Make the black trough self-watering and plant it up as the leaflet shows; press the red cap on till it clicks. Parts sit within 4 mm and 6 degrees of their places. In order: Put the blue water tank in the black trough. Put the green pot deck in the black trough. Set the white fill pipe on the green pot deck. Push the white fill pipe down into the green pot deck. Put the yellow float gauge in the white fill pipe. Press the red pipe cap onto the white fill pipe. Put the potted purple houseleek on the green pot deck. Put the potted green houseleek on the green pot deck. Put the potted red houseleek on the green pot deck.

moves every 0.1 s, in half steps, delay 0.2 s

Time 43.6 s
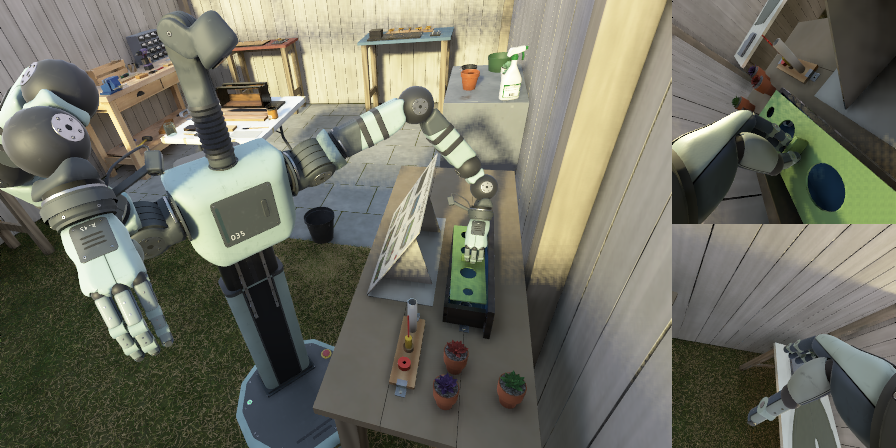C537 R440572316500600499554499416081t513490603i518589604m503590605r489590602e373544369 L574684441503600506535494593001t513470604i518455605m504456605r489461602e539583477

hold
hold
hold
hold
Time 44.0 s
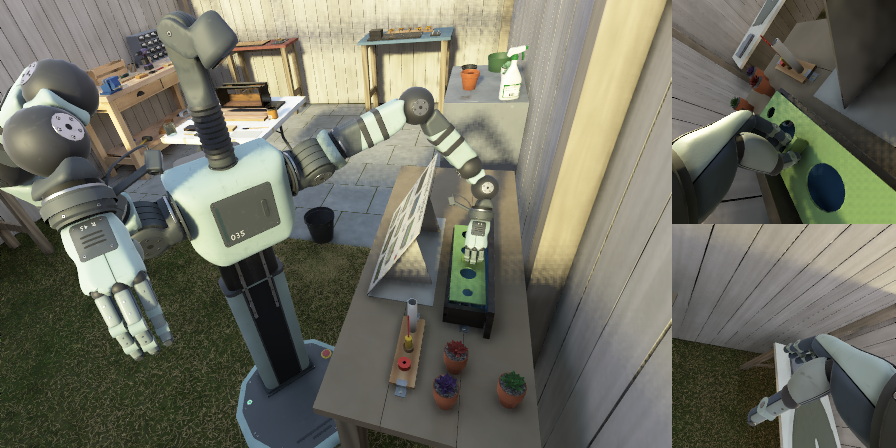C537 R440572316500600499554499416081t513490603i518589604m503590605r489590602e373544369 L574685442503600505536494593001t513470604i518455605m504456605r489461602e539583477

hold
L496496501
hold
hold
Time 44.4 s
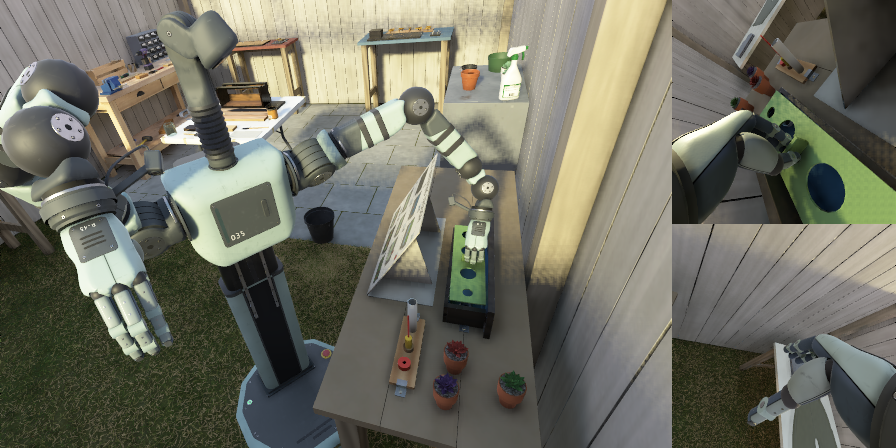C537 R439572316500600499554499416081t513490603i518589604m503590605r489590602e373544369 L574685441503600505535494593001t513470604i518455605m504456605r489461602e539583477

hold
L498500502498502498500
L500502502496504501500
L502504502496504501500
